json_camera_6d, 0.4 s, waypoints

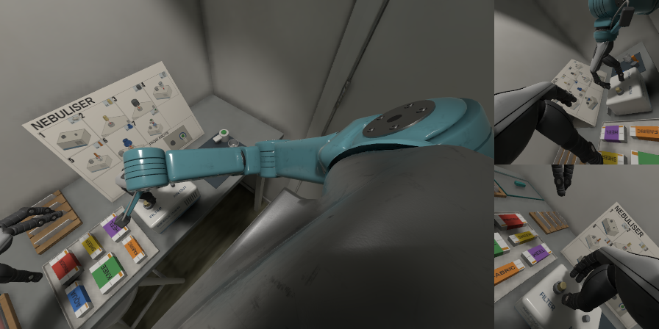R -277 87 511, -2 57 82, -87 -42 27, 33, tips 15 23 125, 23 71 126, 7 71 125. L -405 160 375, 1 26 97, -3 97 -26, 96, tips 15 12 123, 21 -106 124, 4 -106 125. Base. Camera 596, 0 -57 -82
{"right": {"position": [-0.277, 0.087, 0.511], "rotation": [-0.500, 0.707, -0.500, -0.866, -0.419, 0.273], "gripper": 0.033, "thumb": [0.015, 0.023, 0.125], "index": [0.023, 0.071, 0.126], "middle": [0.007, 0.071, 0.125]}, "left": {"position": [-0.405, 0.160, 0.375], "rotation": [0.999, 0.029, -0.022, -0.034, 0.966, -0.257], "gripper": 0.096, "thumb": [0.015, 0.012, 0.123], "index": [0.021, -0.106, 0.124], "middle": [0.004, -0.106, 0.125]}, "base": [0.000, 0.000, 0.000]}

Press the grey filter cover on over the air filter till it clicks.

{"right": {"position": [-0.219, 0.044, 0.539], "rotation": [-0.500, 0.707, -0.500, -0.866, -0.418, 0.275], "gripper": 0.046, "thumb": [0.015, 0.017, 0.125], "index": [0.023, 0.077, 0.126], "middle": [0.007, 0.078, 0.126]}, "left": {"position": [-0.405, 0.160, 0.375], "rotation": [0.999, 0.029, -0.022, -0.034, 0.966, -0.258], "gripper": 0.096, "thumb": [0.015, 0.012, 0.123], "index": [0.021, -0.106, 0.124], "middle": [0.004, -0.106, 0.125]}, "base": [0.000, 0.000, 0.000]}
